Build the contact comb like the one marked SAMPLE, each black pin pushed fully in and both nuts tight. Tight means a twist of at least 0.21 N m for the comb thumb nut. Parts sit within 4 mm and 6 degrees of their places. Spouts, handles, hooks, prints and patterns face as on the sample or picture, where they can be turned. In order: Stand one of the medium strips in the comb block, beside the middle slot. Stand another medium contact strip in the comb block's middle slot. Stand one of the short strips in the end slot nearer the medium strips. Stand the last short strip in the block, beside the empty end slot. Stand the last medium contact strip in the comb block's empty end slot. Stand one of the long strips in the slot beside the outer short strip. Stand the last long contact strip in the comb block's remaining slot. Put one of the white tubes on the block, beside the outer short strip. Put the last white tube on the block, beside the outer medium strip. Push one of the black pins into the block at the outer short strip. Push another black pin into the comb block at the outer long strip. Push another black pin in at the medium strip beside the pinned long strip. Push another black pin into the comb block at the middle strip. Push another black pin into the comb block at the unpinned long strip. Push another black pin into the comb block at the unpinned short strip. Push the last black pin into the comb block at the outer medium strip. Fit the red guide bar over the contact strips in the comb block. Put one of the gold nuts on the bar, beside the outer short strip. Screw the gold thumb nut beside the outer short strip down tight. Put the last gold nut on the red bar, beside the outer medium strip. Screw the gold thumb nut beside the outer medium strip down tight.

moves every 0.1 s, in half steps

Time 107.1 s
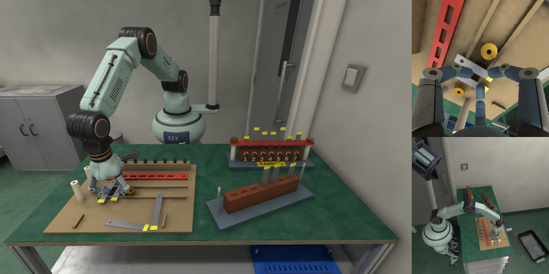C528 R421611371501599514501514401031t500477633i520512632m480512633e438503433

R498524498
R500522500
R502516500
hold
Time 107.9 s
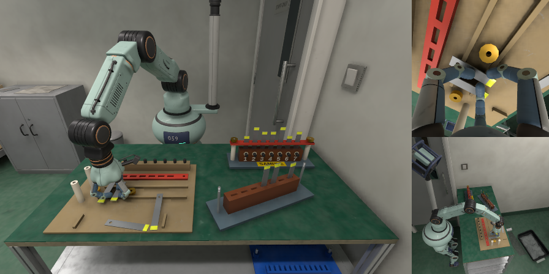C528 R421615370501599514501514401023t500482633i517510633m483509633e438506432

Rt500504500i496497500m504498500
Rt500500499i498499499m503499499
Rt500500499i497498498m503499498
hold
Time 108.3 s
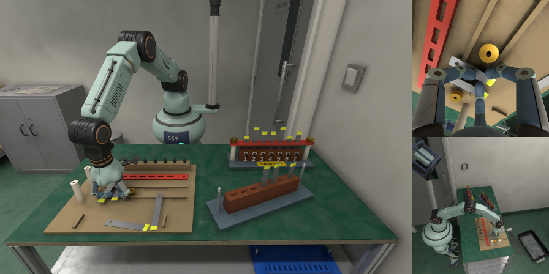C528 R421615370501599514501514401020t500483632i517509633m484508633e438506432

Ri497499498
hold
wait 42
R498496502
R498490502
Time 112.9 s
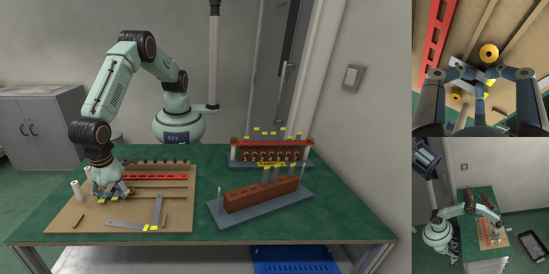C528 R421615370501599514501514401020t500483632i517508633m484508633e438506432

R501484504
R501480506
R499474508
R498472512
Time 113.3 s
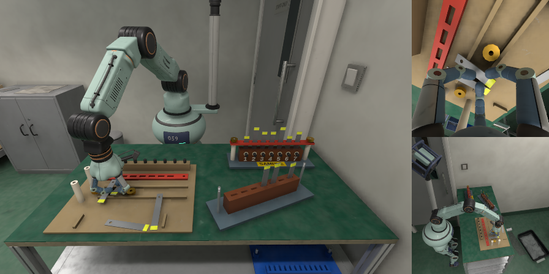C528 R421611372501599514501514401020t500483632i517508633m484508633e438502434

R499470518
R500470522
R500474524
R500478524
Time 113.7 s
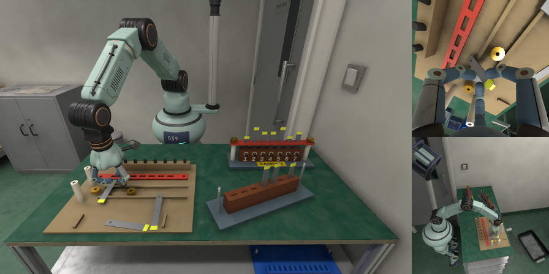C528 R421604377501599514501514401020t500483632i517508632m484508633e439496438

R499484520
R501488516
R502494510
R501498504
